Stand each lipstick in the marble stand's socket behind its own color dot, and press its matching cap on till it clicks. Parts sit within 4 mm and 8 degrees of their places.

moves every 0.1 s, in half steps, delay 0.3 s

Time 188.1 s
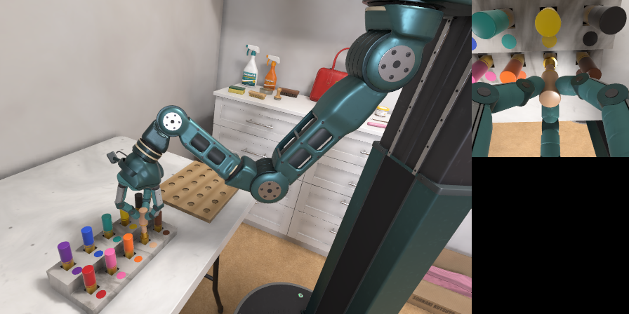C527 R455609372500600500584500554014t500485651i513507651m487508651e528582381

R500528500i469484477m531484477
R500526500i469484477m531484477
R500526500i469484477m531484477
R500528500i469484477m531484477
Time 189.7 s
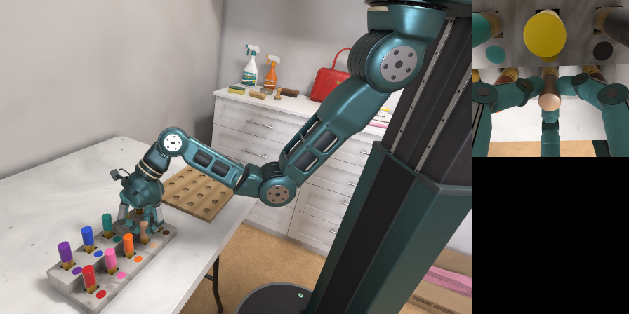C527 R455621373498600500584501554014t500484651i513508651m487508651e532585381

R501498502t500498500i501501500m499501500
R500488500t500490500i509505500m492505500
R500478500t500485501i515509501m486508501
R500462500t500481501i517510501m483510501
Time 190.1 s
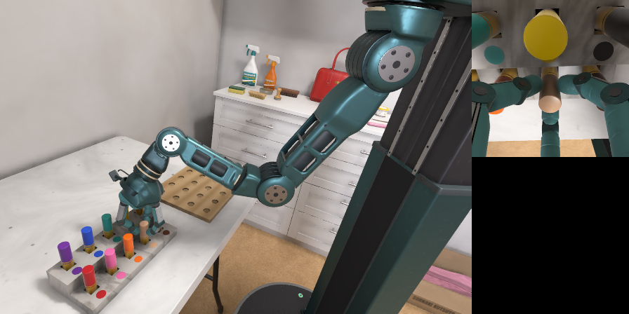C527 R455621373500600500584500554019t500482651i515509651m484509651e532585381

R500446500t500485501i514508501m486508501
R500428500i509505500
R500416500
R500410500m498501500
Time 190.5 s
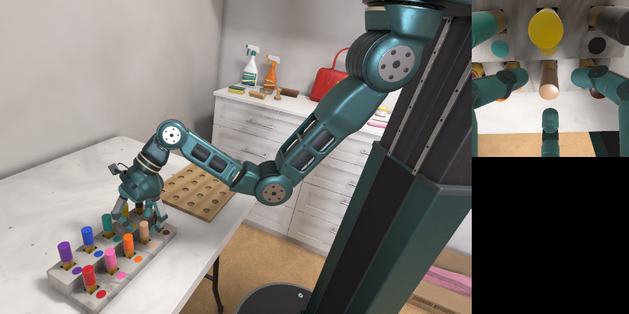C527 R455615373500600500584500554054t500463652i530518652m470518652e531584381

R500416500
R500428500
R500442500
R500460500
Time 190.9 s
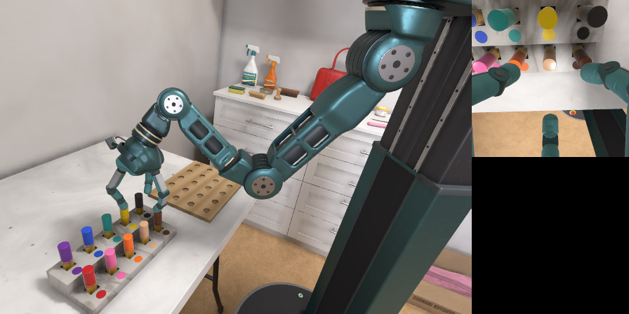C527 R455597373499600500584500554067t500458652i537521652m464521653e524580381

R500476500
R500488500
hold
hold
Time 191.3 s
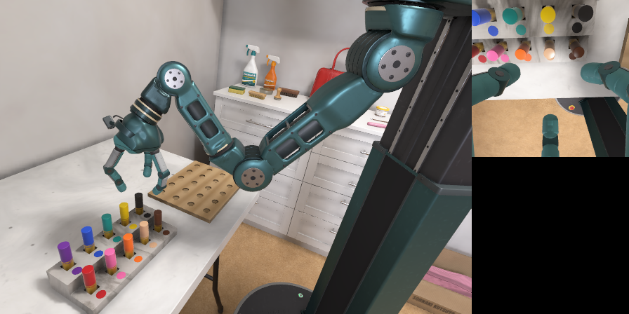C527 R455586373500600500584500554068t500458652i537521652m464521653e517575381

hold
hold
hold
hold
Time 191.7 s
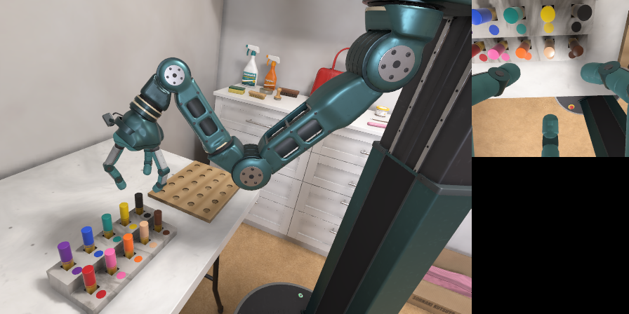C527 R455585373500600500584500554068t500458652i537521652m464521653e516574381

hold
hold
hold
hold
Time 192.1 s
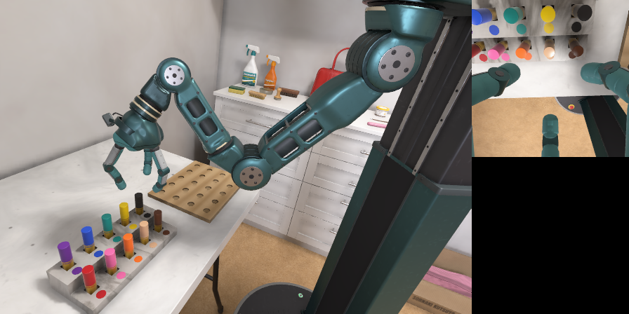C527 R455585373500600500584500554068t500458652i537521652m464521653e516574381

done
